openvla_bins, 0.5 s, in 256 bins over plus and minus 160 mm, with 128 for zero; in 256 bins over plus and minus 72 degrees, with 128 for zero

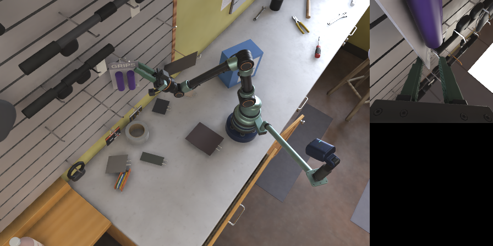R -180 -211 1173, -66 -31 -68, 21 80 -57, 28. Camera 1448, 6 -51 -86

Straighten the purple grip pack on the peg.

126 122 153 128 130 132 90
